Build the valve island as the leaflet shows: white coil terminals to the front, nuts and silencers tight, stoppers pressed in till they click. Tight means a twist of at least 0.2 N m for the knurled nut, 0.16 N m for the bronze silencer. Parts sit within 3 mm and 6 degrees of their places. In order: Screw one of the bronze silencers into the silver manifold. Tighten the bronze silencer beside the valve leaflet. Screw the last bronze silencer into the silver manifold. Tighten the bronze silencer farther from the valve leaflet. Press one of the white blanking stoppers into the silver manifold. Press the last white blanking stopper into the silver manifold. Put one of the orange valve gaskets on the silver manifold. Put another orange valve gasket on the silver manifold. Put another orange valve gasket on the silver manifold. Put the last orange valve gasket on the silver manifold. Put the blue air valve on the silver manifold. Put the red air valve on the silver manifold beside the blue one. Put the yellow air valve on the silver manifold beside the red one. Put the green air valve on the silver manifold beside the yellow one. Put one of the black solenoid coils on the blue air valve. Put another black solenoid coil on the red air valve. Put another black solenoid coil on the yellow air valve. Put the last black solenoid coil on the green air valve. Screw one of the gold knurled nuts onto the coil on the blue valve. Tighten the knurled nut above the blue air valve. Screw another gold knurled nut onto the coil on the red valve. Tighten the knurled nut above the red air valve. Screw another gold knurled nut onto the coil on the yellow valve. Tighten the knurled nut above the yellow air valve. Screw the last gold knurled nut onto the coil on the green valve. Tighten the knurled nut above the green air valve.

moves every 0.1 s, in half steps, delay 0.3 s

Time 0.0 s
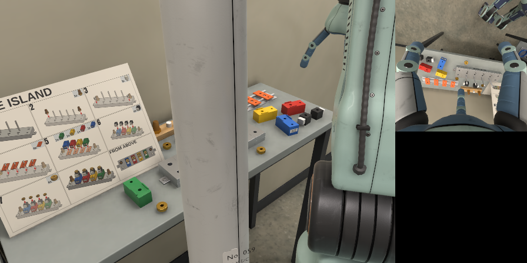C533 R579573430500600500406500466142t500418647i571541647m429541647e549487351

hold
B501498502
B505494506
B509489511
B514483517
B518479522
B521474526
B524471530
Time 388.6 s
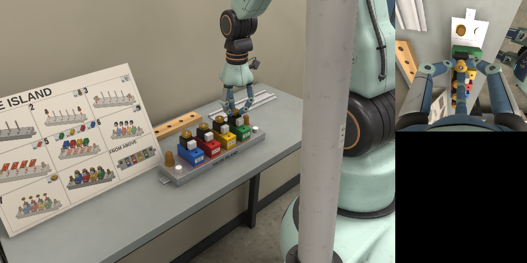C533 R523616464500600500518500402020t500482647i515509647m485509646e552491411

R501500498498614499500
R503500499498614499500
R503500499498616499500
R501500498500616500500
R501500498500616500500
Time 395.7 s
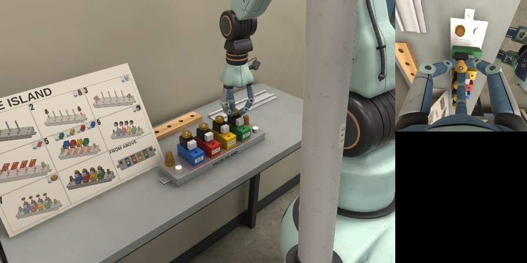C533 R523617464500600500514500401019t500482647i515509647m485510646e552491412

R500500500500616500500t500510495i488493493m510492494
R500500500500614500500t500511495m511491494
R500500500498616499500i488492493
R502500501498616499500
R502500501500618500500
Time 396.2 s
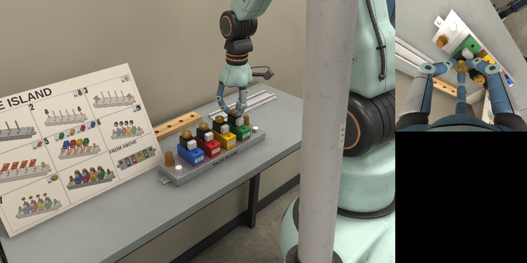C533 R523617464500600500423500436019t500482647i515509647m485509646e552491412

R501498498500614500500
R501498498500616500500
R502500501500616500500
R503500499500616500500
R501500498499614502500
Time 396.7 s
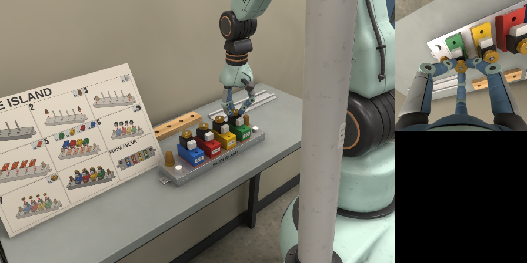C533 R523617464500600500408500540019t500482646i515509646m485510646e552491412

R501500498499618502500
R501500498498616499500
R501500498498616499500
R501500498500616500500m510490494
R501500498500618500500
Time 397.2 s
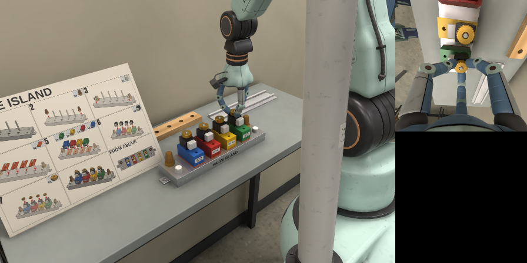C533 R523617464500600500495500600019t500482646i515509646m485510646e552491412

R501500498500614500500
R501500498500616500500
R501500498500614500500
R501500498500614500500
R500500500500618500500m509489494
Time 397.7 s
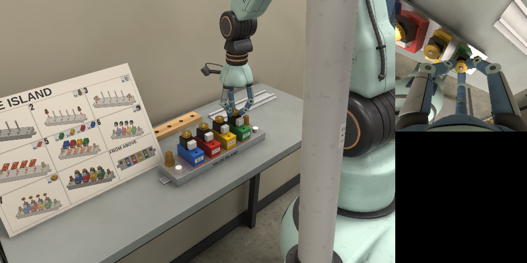C533 R523617464500600500588500548019t500482647i516509646m485510646e552491412

R500500500500614500500
R500500500500598500500
R500500500500578500500t500509496i490494495m508492495
R500500500500546500500t500503499i496498499m503497499
R500500500500520500500t500499500i501500500m499501500
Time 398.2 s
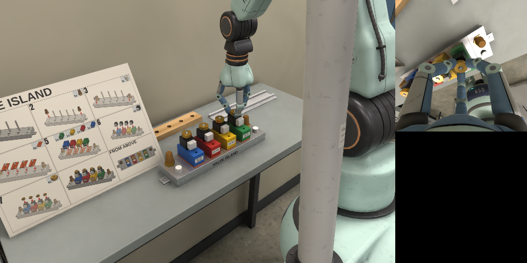C533 R523617464500600500584500446019t500482647i515509646m485509646e552491412

Rt500497500i503501500m498502500
R500500500t500496500i504502500m496502500
Rt500494500i505503500m494503500
Rt500496500m496502500
R500500500500496500500
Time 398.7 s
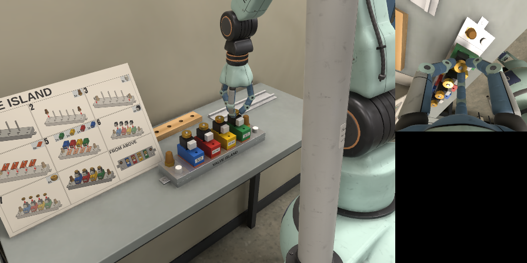C533 R523617464500600500564500423024t500479647i517510647m483510647e552491412

R500500500500476500500
R500500500500452500500
R500500500500428500500
R500500500500408500500
R500500500500400500500
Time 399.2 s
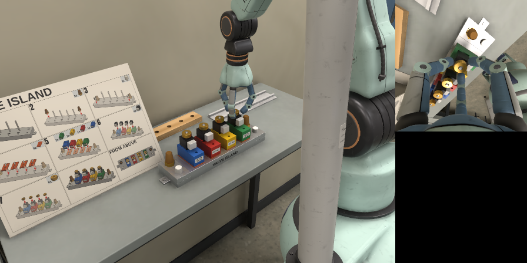C533 R523617464500600500574500432034t500475647i522512647m479513647e552491412

R500500500500400500500
R500500500500400500500
R500500500500400500500
R500500500500402500500
R500500500500398500500
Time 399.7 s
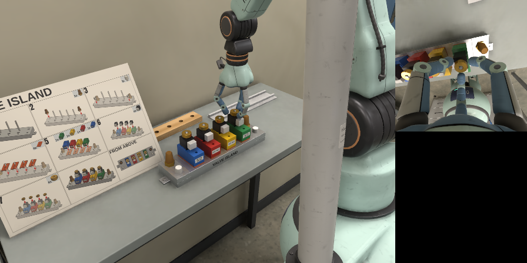C533 R523617464500600500599500515034t500475647i522512647m479513647e552491412

R500500500500400500500
R500500500499398502500
R500500500499402502500
R500500500500402500500
R500500500500414500500
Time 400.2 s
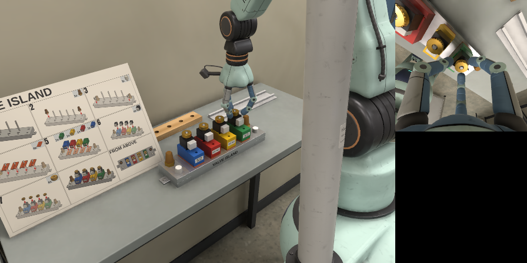C533 R523617464500600500544500590034t500475647i522512647m479513647e552491412

R499500502500432500500t500506500i495498500m504497500
R499500502500460500500
R500500500500484500500t500506500i495497500m504497500
R500500500500496500500t500506500i495497500m504498500
Rt500506500i495497500m504498500
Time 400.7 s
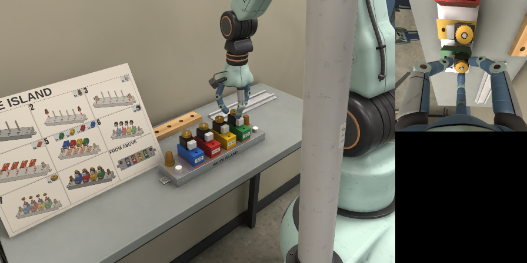C533 R523617464500600500469500595029t500478647i520511647m480511647e552491412

R500500500t500501499i500500499m502499500
Rt500506497i493496496m506496497
R500500500500502500500t500511494i487492492m512493493
R500500500500522500500t500515493i482489490m517490490
R500500500500550500500m516491491
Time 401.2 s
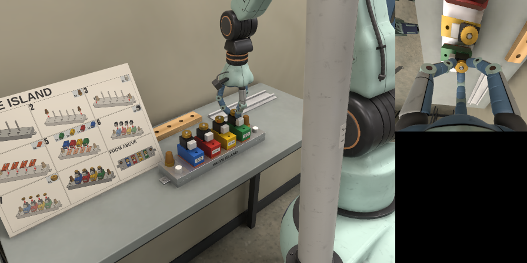C533 R523617464500600500466500594021t500482647i517510647m484509647e552491412

R500498500500574500500i483490491
R500498500500590500500
R500500500500598500500
R500500500500602500500
R500498500500602500500
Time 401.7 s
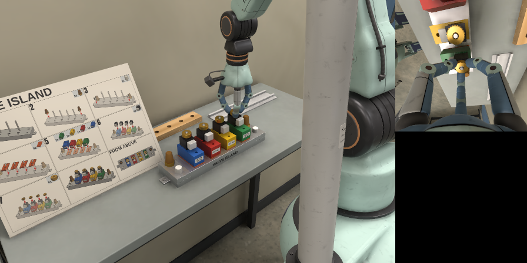C533 R523617464500600500517500599019t500483647i516509646m485509646e552491412

R500498500500600500500
R502500501500600500500
R502500501498602499500
R502500501498602499500
R502500501500600500500
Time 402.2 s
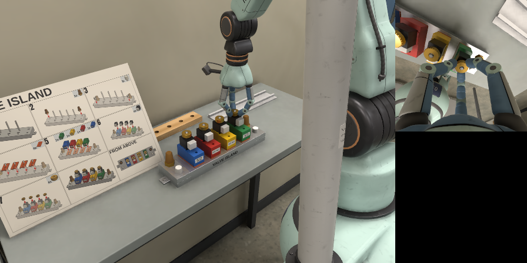C533 R523617464499600500591500542019t500483647i516509646m485508646e552491412

R502498501500602500500
R503500499498598499500i482492491
R503500499498584499500
R503498499501568498500t500511495i485495493m511491494
R501500498501542498500t500504498i494500498m504496498
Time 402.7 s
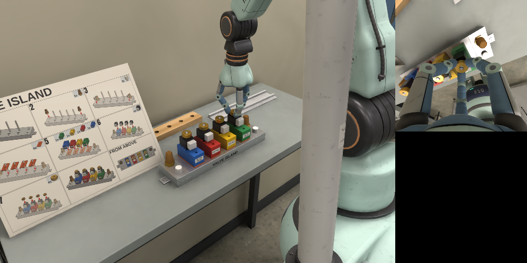C533 R523617464499600500587501450019t500483647i517506646m486510646e552491412

R501500498500518500500t500499500i501502500m499499500
Rt500497500i502504500m497500500
Rt500495500i503505500m495501500
Rt500493499i505507500m492502500
Ri503505500m494501500
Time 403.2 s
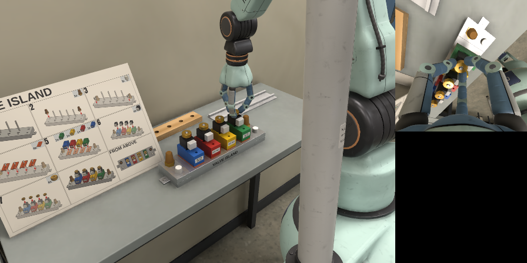C533 R523617464500600500565500424023t500480647i519506646m485512646e552491412

Rt500498500i501503500m497500500
R500500500500482500500
R498500499500458500500
R498500499500434500500
R498500499500414500500
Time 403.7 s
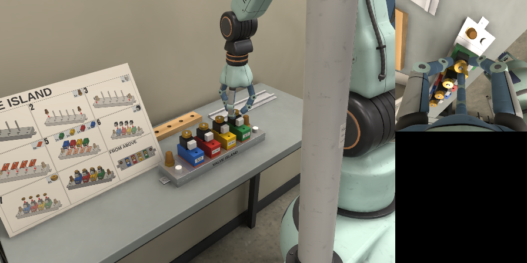C533 R523617464500600500569500427034t500474647i522512646m479513646e552491412

R500500500500408500500
R500500500500406500500
R500500500500404500500
R500500500500402500500
R500500500500414500500
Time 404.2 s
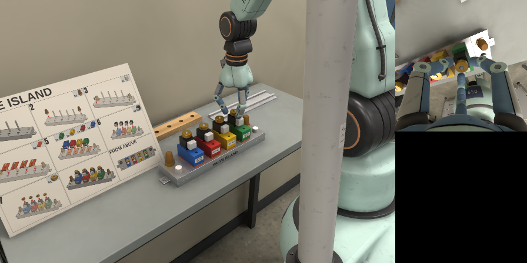C533 R523617464500600500600500497034t500475647i522512646m479513646e552491412

R500500500500432500500t500503500i498499500m501499500
R500500500500456500500t500505500i496498500m504498500
R500500500500480500500t500505500
R500500500499494502500t500505500i496498500m504498500
Rt500505500i496498500m504497500
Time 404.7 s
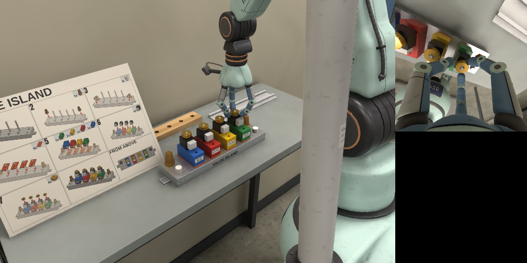C533 R523617464500600500578500562030t500477647i520512646m480512646e551491412

Rt500505500i501500500m504497500
Rt500505500i501500500m499500500
Rt500506497i491495496m507496496
Rt500511494i483490492m515491492
R502500501500504500500t500509495i485491493m514492493
R500500500500514500500t500511494i484491491m516491491
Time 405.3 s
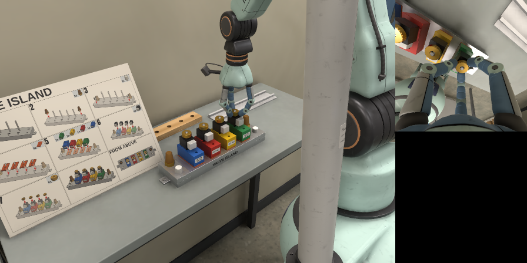C533 R523617464500600500576501564022t500484647i519511647m483510647e552491412

R500500500501524498500t500514493i481490490m518490490
R500500500501536498500t500515492i480490489m518489489
R500500500500548500500
R500500500500550500500i479491489
R499500502500542500500t500516492i476492487m517487489
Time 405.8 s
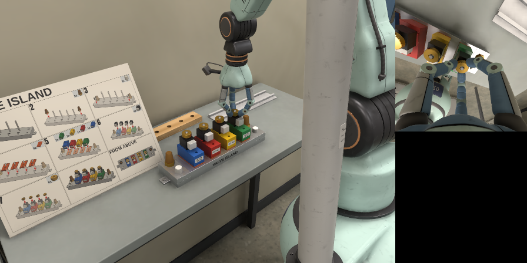C533 R523617464500600500587500550019t500485646i518508646m486510646e551491412

R501498503500550500500t500518490i472491485m519485487
R501498503500568500500t500519489i470490483m521484485
R501500503500578500500i470491482
R501500503500576500500m520484486
R504500502500570500500i469493483m519483486
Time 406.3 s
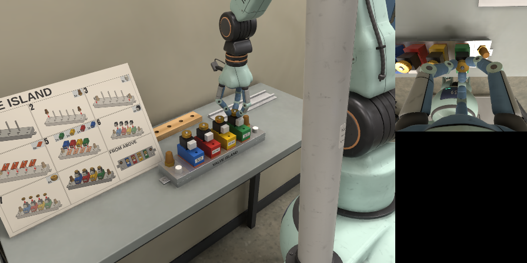C533 R522617463500600500600500500018t500485646i519506646m488510645e551491412

R504500502500564500500
R504500502500552500500t501520489i467496483m516481486
R505500502498542499500
R506500501498534499500t501520489i466499483m515479486
R503500497500526500500t501520489i469501484m518477485
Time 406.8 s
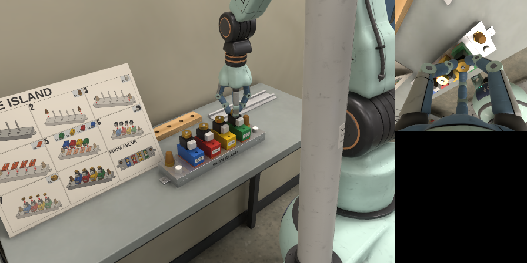C533 R522618464499600501582501442018t500485646i520504646m489512645e551491412

R502498495500518500500t501520488i470503484m518475484
Rt501519489i469504484m517474484
R502500495499504497500
Rt501519489i468506484m516472484
Rt501520488m515471483
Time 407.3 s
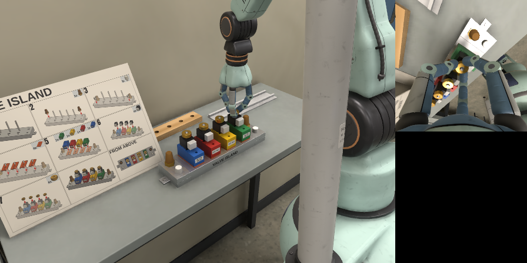C533 R522618464499600500568501427017t500485646i517502645m488514645e552491412

Rt501519489i468507484
Rt501518490i471503485m517474484
Rt501508496i486502495m509489494
Rt500499500i501500500m500501500
Rt500498500i502502500m498501500
Rt500497500i503504500m495502500
Rt500492500i505507501m491502501
Rt500492500i504510501m493500501
